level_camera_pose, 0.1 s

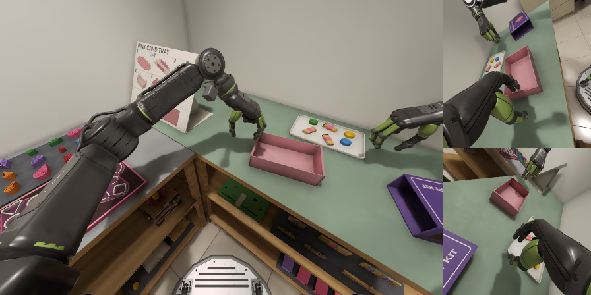R 499 308 317, -1 100 -1, -94 0 34, 37, tips 14 21 124, 23 73 125, 6 73 125, -10 40 66, -22 39 60. L 74 307 369, 2 100 -2, -99 2 13, 56, tips 15 -11 125, 24 -82 125, 7 -83 125, -10 -40 66, -22 -39 60. Base. Head 0 45. Camera 1204, 0 71 71, 100 0 0
R625577329499600499406500534037t500500500i500500500m500500500r500500500l500500500 L519577342502600498401502513056t500500500i500500500m500500500r500500500l500500500 B500500500 E500500

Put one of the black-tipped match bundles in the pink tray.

R625577329500600499406500534037i500499500m500499500 Ll500500499 B499474564
